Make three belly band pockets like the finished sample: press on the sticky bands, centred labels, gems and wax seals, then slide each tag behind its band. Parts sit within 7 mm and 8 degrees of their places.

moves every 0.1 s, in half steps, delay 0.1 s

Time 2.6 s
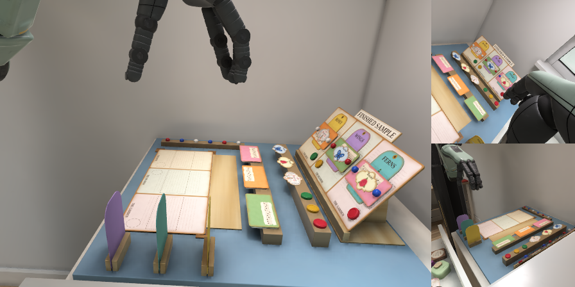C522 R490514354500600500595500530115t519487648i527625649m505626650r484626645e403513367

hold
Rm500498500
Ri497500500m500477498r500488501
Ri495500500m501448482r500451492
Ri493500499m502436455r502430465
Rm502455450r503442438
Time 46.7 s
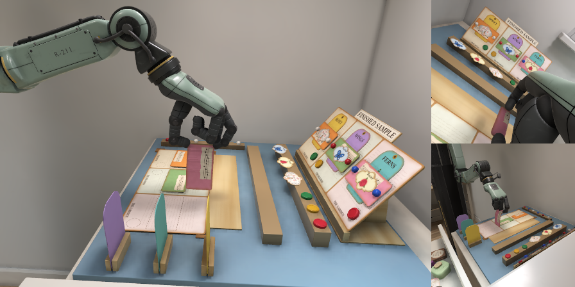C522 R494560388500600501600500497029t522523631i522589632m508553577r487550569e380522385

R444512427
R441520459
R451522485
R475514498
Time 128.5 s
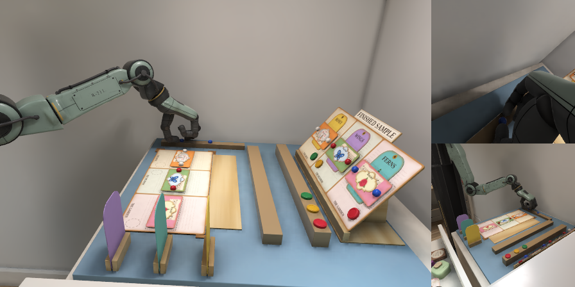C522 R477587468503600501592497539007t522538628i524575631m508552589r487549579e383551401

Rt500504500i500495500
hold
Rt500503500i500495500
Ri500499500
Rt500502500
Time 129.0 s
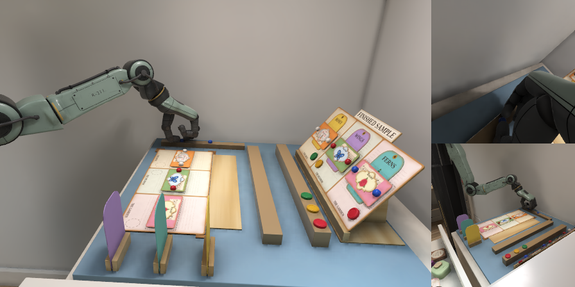C522 R477587468503600501592497539000t522542628i524570631m508552589r487549579e383551401

Rt500499500i500498499
R500500500t501500499i501496498m500500497r500500497
R500496500m500500496r500500496
R499488498t501502499i501496498
R501474482t500502499i500497499m500500496r500500497
R502460453m500500496r500500497
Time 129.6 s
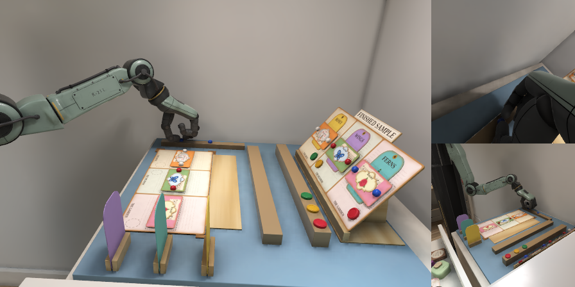C522 R477586468503600501592497539000t523541628i525569630m508552586r487549576e383551401

R503462426r500501497
R502476409500502500500i500498499
R502492400500504500500r500501500
R503498397498504501500
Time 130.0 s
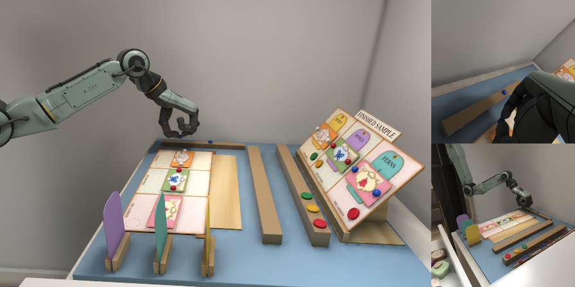C522 R478579451503600502592496538000t522541628i524568630m508552582r487550572e378552393

R501500398498504501500
R502500400
R504500399498504501500t500503499i500497499r500500499
R503502397m500501499
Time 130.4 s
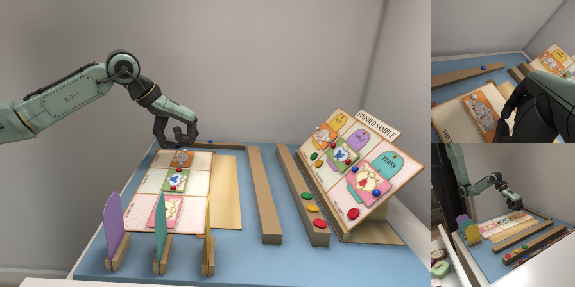C522 R478579428503600502593496536000t522541628i524568630m508552582r487550573e373553388

R501502398500504500500
R502500400500504500500r500500499
R503502402498504501500
R505506405498504501500
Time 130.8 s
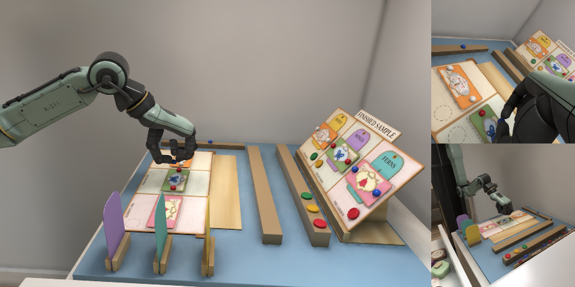C522 R479579405503600502594496534000t522541628i524568631m508553581r487550572e370554385

R503516417
R502522433
R501520455
R500510480
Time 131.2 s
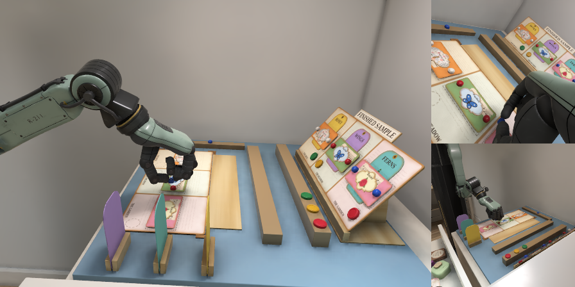C522 R480582390503600502595496532000t522541628i524568631m508553581r487550571e370554384

Rm500500499
Ri500498499m500499500
Rr500500501
R500510500m500500501
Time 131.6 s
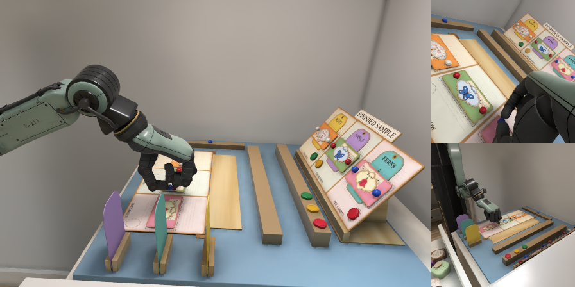C522 R480583387503600502595497532000t522542628i524568631m508553580r487550571e370554384

R500528500m500500501
R500534500
R500526500
R500514500
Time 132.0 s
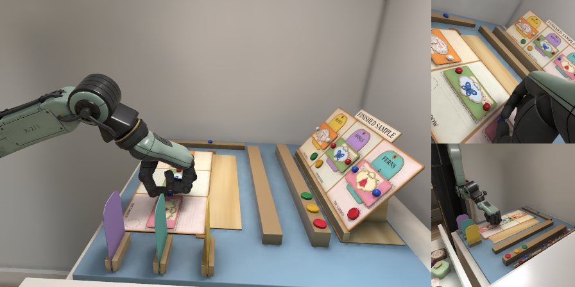C522 R480588387503600501595497532000t522542628i524568631m508553582r487550572e369554384

hold
hold
R498502501t500502499
R498500501t500501500i500499500
R500498500t500499500i500501500
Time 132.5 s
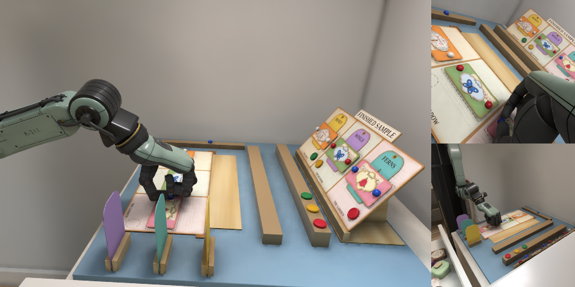C522 R480589387503600501595497532000t522542628i524569631m508552582r487550572e368554384

R500496500
R500494500t500498500
R500490500t500496500i499505500m500500503r500499503
R500482500i499505500m500500505r500499505
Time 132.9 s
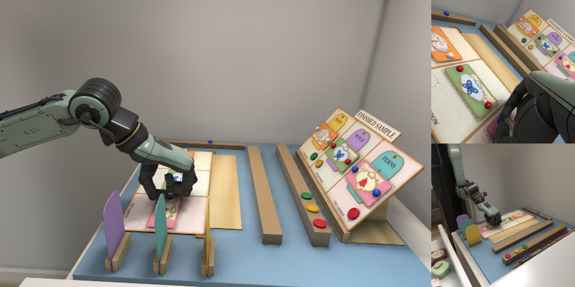C522 R480589387503600501595497532001t522541628i524569631m508553582r487550572e369554384

R503472505t500498500m500500506r500499505
R510458531r500499504
R515452557m499500503
R524462579495500498500
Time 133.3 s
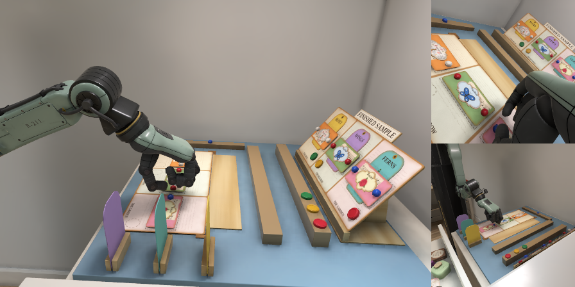C522 R481582390503600501595497532007t522538628i524574631m508552588r487548578e371554384

R527482591492498497500r500500501
R528494597492496497500
R526500598492496497500
R528500597494496496500
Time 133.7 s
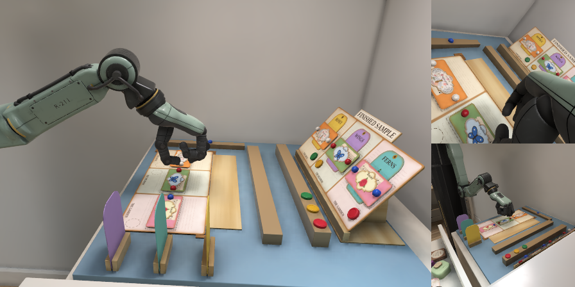C522 R487577412505600495594497534007t522537628i524574631m508552589r487548580e379552388

R528500597494496496500
R528498597491496495500
R528500597491496495500
R528500597494496496500
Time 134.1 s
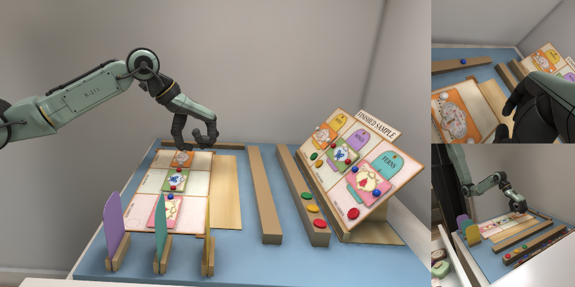C522 R492577430507599489593497536007t522538628i524574631m508552589r487548580e386551394

R527500596494496496500
R526500594494498496500
R524504590494498496500
R521506578
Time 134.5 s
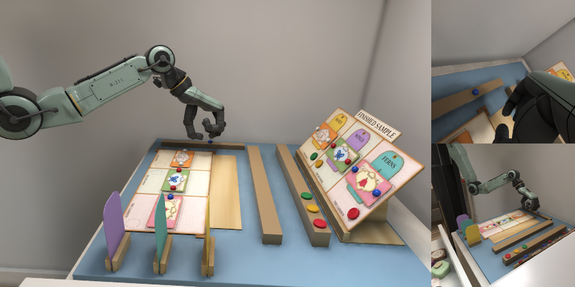C522 R498577451510598484592497538007t522538628i524574631m508552589r487548580e395547404

R517508560499498498500
R510506531
R503502507
hold
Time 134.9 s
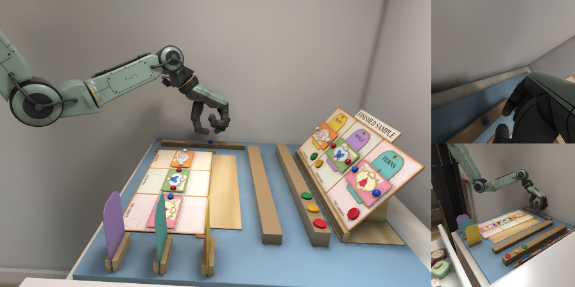C522 R502579465511598481592497539007t522538628i524574631m508552589r487548580e401543412

R499500498
R498502501
R496516506
R496528511
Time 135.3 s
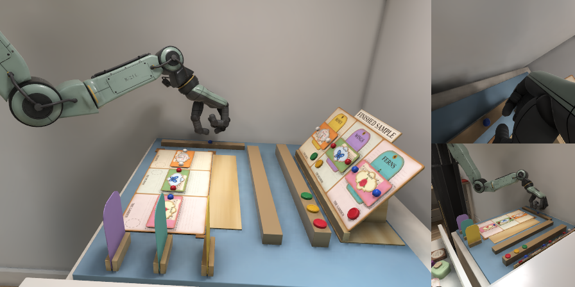C522 R501579465511598482592497539007t522538628i524574631m508552589r487548580e400543411

R495530509
R495526509
R496520506
R499512503
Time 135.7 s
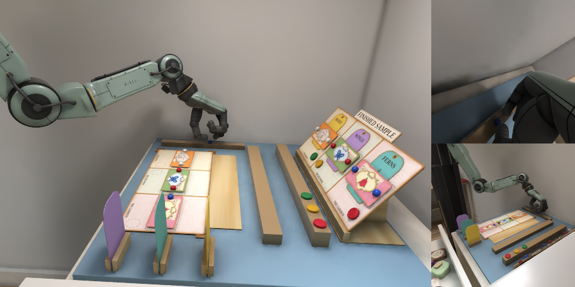C522 R501585467511598482592497539007t522538628i524574631m508552589r487548580e399543412

R500506500
hold
hold
Rt500503500i500496500
Rt500505500i500495500
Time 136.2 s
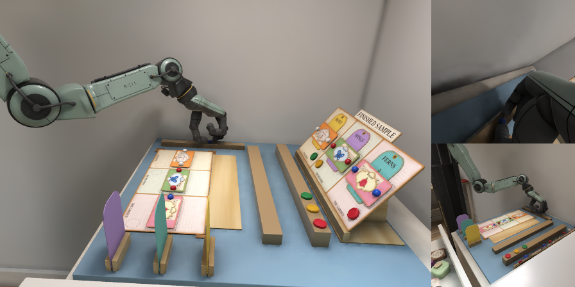C522 R500587467511598482592497539007t522538628i524574631m508552589r487548580e399543412

hold
Ri500495500
Rt500502500i500495500
Rt500497500i501495500
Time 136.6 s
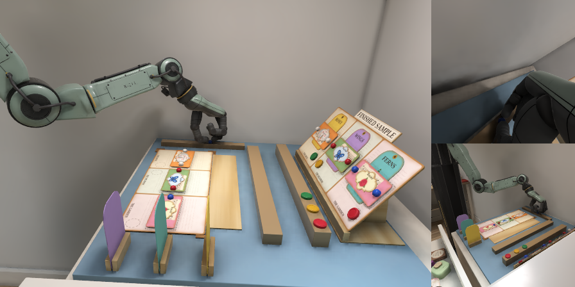C522 R501587467511598482592497539000t522542629i524569631m508552589r487548580e399543412

R499502498t500500499i500498498r500500499
Rt501501499i501498498m500500497r500500497
R499498498m500500496r500500496
R499488498r500500496
R493474481t500502500i500497499m500500496r500500496
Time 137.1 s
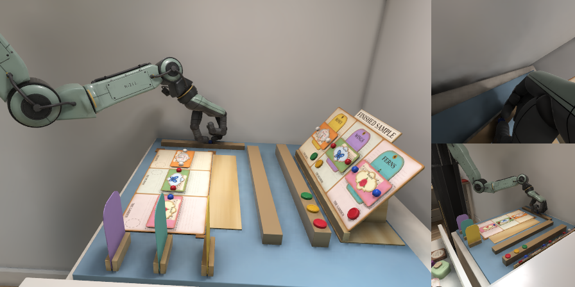C522 R501586467511598482592497539000t523542628i525569631m508552586r487548576e399543412

R489460452m501500496r500501497
R485462425
R482478409500502500500t500504499i500497499m500501498r500502498
R479494402500504500500t500504498m500501498
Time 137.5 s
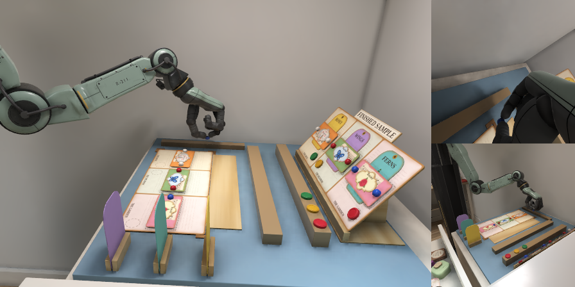C522 R497579452512598482592496539000t522541629i524568631m508553582r487549572e394547404

R478500400
R477500398498502501500
R479500397498504501500
R480500399
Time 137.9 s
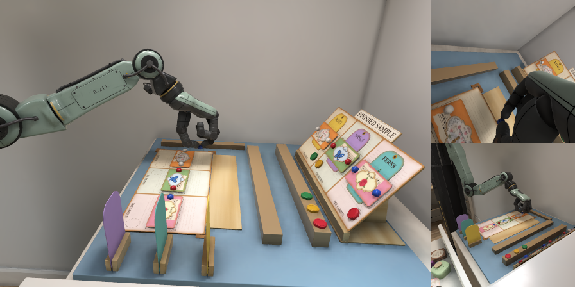C522 R493579430511598482593496537000t522542629i524569631m508553580r487550571e385551394

R479502402
R478502400498504501500
R478500400
R479500402500504500500
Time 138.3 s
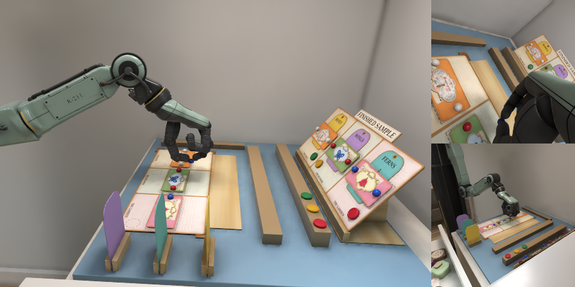C522 R488579408511598482593496535000t522542629i524569631m508553580r487550571e376553388

R481500401
R480500399498502501500
R478500400498504501500
R480504404
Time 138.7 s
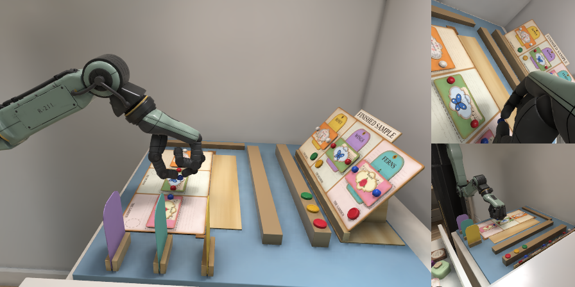C522 R484578388511598482594496534000t522542629i524569631m508553580r487550571e371553385

R481508407498502501500
R482514418
R484520432498502501500
R490518454
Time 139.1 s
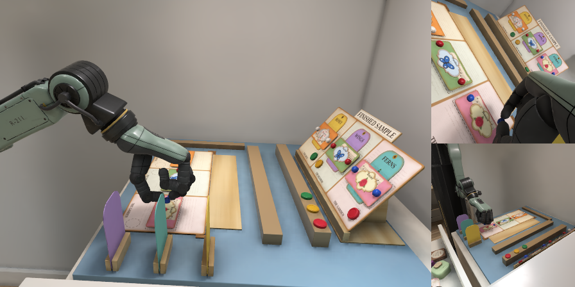C522 R480581369511598482594496533000t522542629i524569631m508553580r487550571e368554384

R495510480
hold
hold
hold
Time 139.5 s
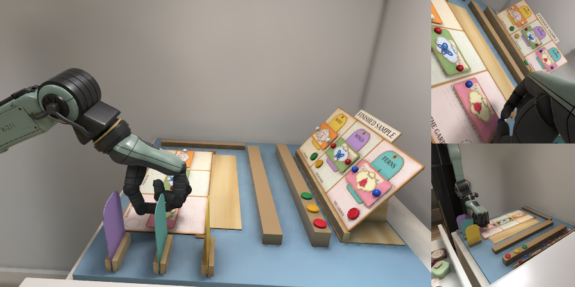C522 R479583365510598482595496532000t522542629i524569631m508553580r487550571e368554384

R501518497
R501534493
R500532496
R501520497
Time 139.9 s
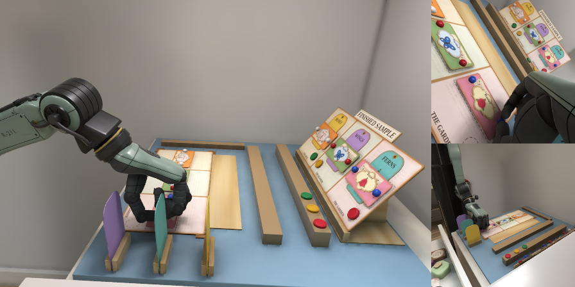C522 R479587364510598481595496532000t522542629i524569631m508553580r487550571e367554384

R500510500
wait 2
Rt500502499i500498499
R500500500t500501500i500499500
R500498500t500499500i500501500
R500496500
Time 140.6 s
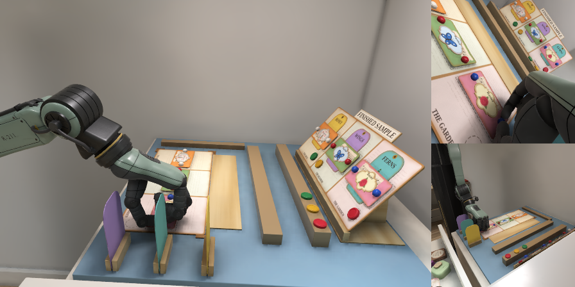C522 R479589364510598481595496532000t522542629i524569631m508553580r487550571e366554384

R500494500t500498500i500502500
R501490502t500496500i499505500m500499503r500499503
R501484506t500493500i499508500m500499506r500498505
R504474509t500493501i499508499m500500507r500499506
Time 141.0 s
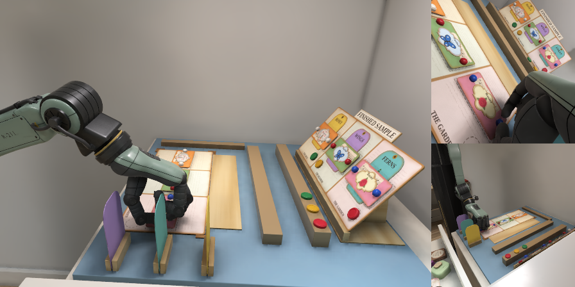C522 R479587364510598481595496532005t522539629i524572631m508553582r487550573e367554384

R520454510t500496500m500500505r500499505
R538438511i500502500m499500503
R561444513503498503500
R580460516506494504500m500500501r500500501
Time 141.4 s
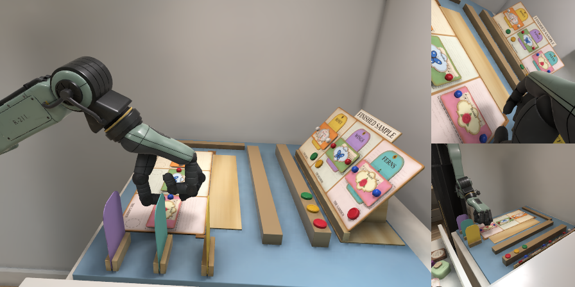C522 R485577367510598481595496532013t522534629i523579630m508552588r487548579e373553383

R592478517508492503500m500500501
R596492517508490503500
R599498518509490505500
R601500517510490502500
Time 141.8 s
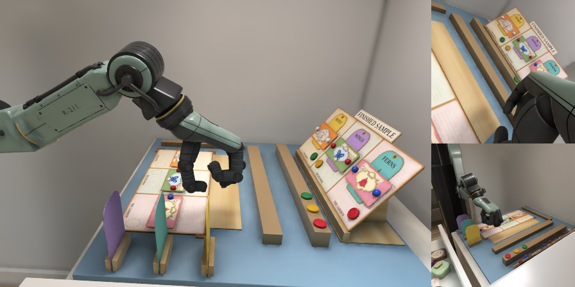C522 R505573371507599487593498538013t522533629i523579631m508552589r487548580e394549379

R601500517510490502500
R599500518510490502500
R592500517509492500500
R586500515509492500500
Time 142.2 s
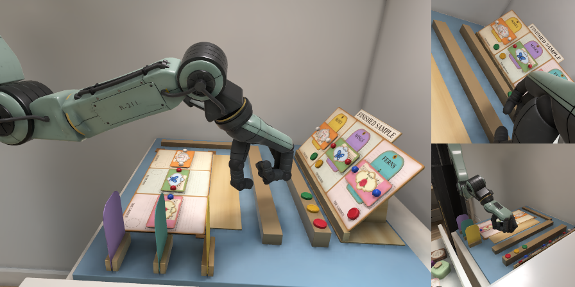C522 R530573376504600496589498545013t522533629i523579631m508552589r487548580e420535375

R577502513507492501500
R567502511506494499500
R561504512504496500500
R558506511504496500500
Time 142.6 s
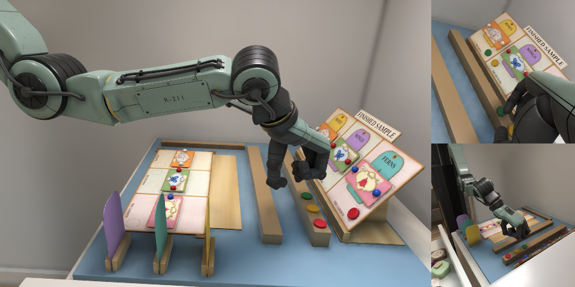C522 R545573379502600501587498549013t522533629i523579631m508552589r487548580e435522373

R553512509
R545514508
R526508503
hold
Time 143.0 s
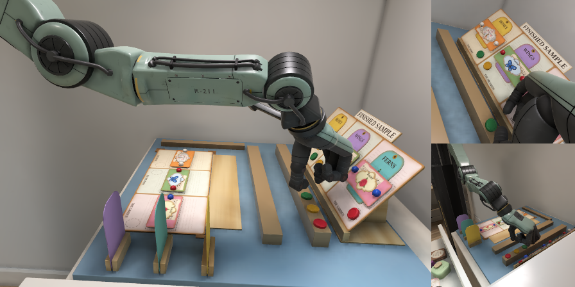C522 R555575381502600502586497551013t522533629i523579631m508552589r487548580e445511373

R497504499
hold
R500502500
hold
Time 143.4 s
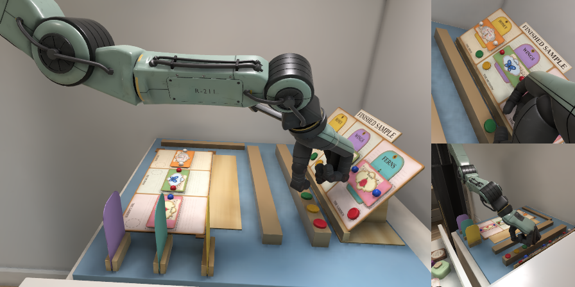C522 R554575381503600502586497550013t522533629i523579631m508552589r487548580e445511373

R497514503
R492534510
R492540510
R495528504
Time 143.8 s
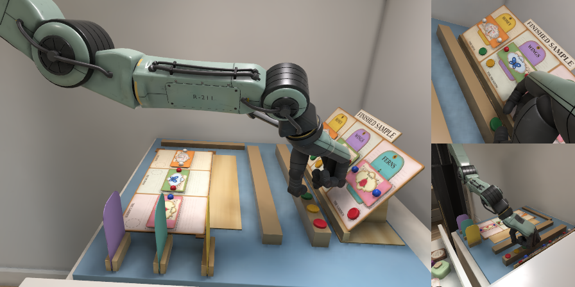C522 R553580382502600502586497550013t522533629i523579631m508552589r487548580e444512373

R498514501
R500506500
hold
hold
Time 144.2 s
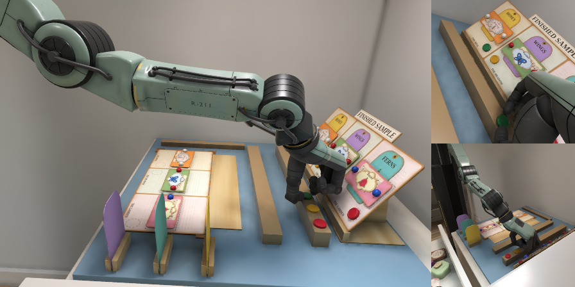C522 R553583382503600502586497550013t522533629i523579631m508552589r487548580e444512374

hold
Rt500504500i500496500
R500498500t500505500i500495500
Ri500495500
Ri501495500
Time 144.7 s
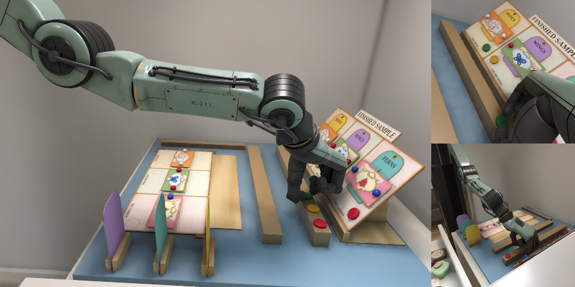C522 R553583382503600502586497550008t522537629i524575631m508552589r487548580e444512374

Rt501497500i501495500
Rt500499499i500498499
Rt501502498i501496497m500500498r500500498
Rt501506497i501494496m500500496r500500496
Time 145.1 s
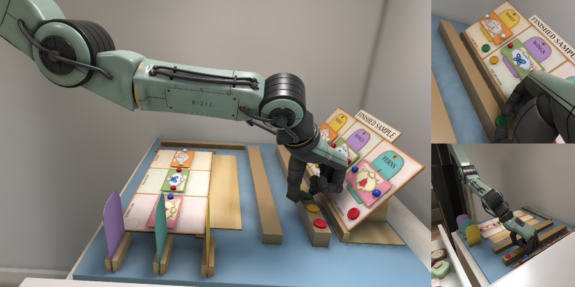C522 R553583382503600502586497550008t522536628i524573631m508552589r487548580e444512374

Rt501506498
Rt500507498i501492497m500500496r500500496
Rm500500496r500500497
Rm500500496r500500497
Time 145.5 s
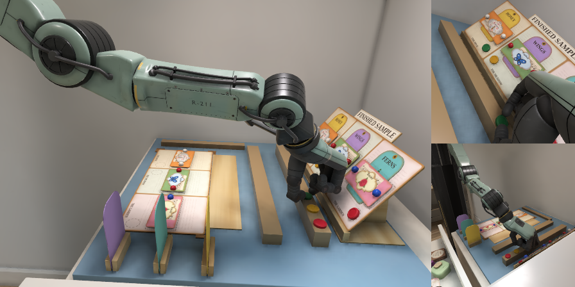C522 R553583382503600502586497550007t522536629i524573631m508552584r487548575e444512374

R497498499m500500496r500501497
R495494498
R487484501t501507497m500500496r500501497
R478470510
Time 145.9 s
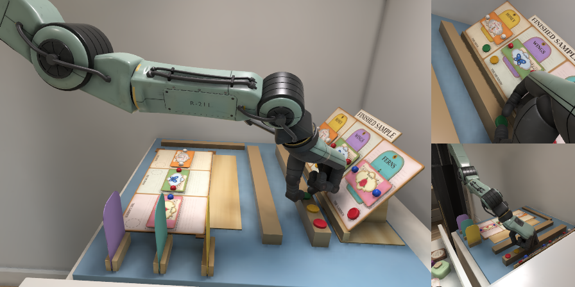C522 R552582382503600502586497550007t522536629i524573631m508552580r487549571e443513374

R465470520m500501497r500501497
R452478529
R443484533
R436488538m500501499r499502499
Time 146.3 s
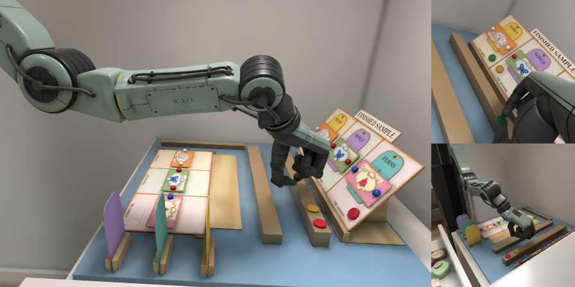C522 R544576387503600502586496550008t523536629i524572631m508553576r487550568e435524376

R426494545
R415500550
R410502553
R406502554
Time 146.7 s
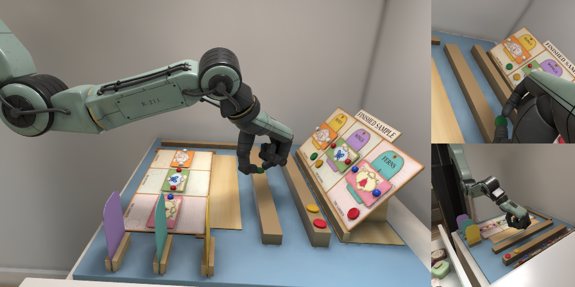C522 R527574396504600502586496550008t523536629i524572631m508554575r486552567e420536381

R406502554
R407502556
R409502555
R407502556
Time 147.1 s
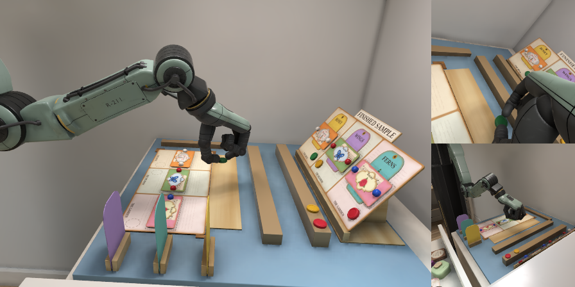C522 R503575410503600502586496550008t523536629i524572631m508554575r486552567e397548387

R407502556
R407502556501500502500
R408502554
R413508551
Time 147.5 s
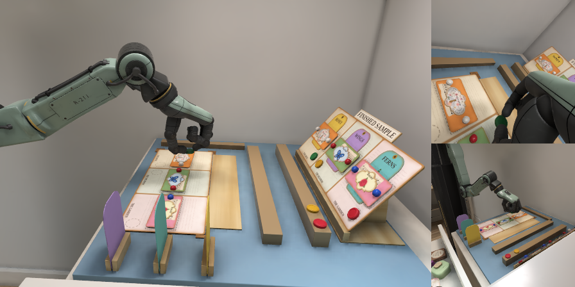C522 R483575422504600502587496550008t523536629i524572631m508554575r486552567e379552388

R424522546
R440534537
R455544525
R470540516
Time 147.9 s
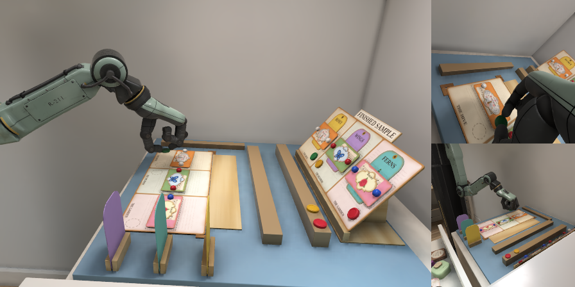C522 R470580429503600501587497550008t523536629i524572631m508554575r486552567e368554387

R486522509
hold
hold
hold
R500518500
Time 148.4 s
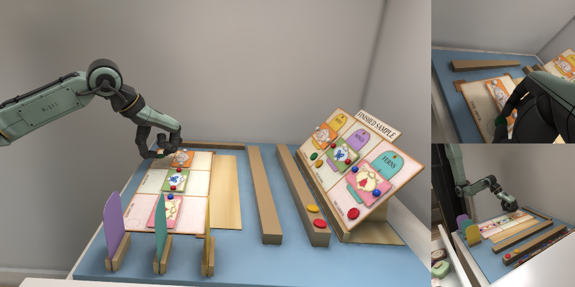C522 R467584431503600502586497550008t523536629i524572631m508554575r486552567e364554386

R501536502
R501532502
R500520500
hold
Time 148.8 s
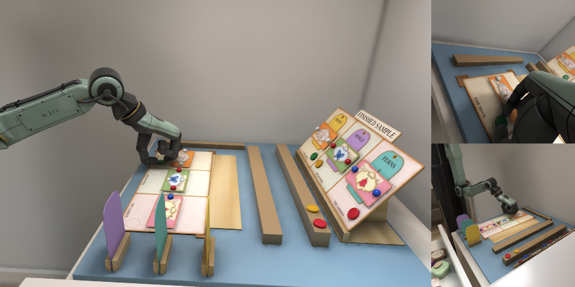C522 R467590431503600502586497550008t523536629i524572631m508554575r486552567e363554385

hold
R500504500
hold
Rt500506497i501495497
R500502500t500502499i500498499
R500500500t500499500i500501500
R500498500
R500496500t500498500i500501500
R500494500t500498500i500503500m500499502r500499502
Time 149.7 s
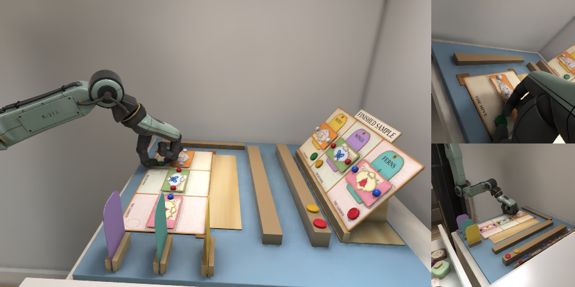C522 R467590431503600502586497550009t522535629i524573631m508554575r486552567e362554385

R500490500t500496500i499506500m500499507r501497506
R502480499t500498500r501497508
R505468496t500501500m500500507r501498508
R518446487t500501500m500500507r500499506
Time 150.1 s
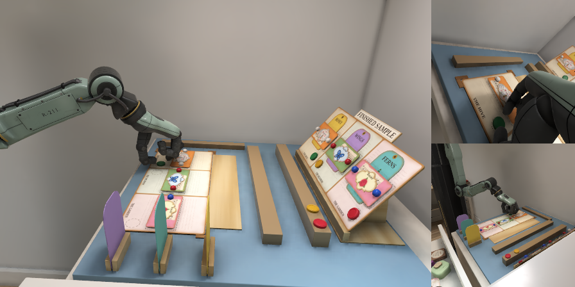C522 R467588431503600502586497550015t522532629i523578631m508553581r487549573e363554386

R537428474t500501500m500499506
R558438458r500500502
R574462446m500500502
R583484442r500500501
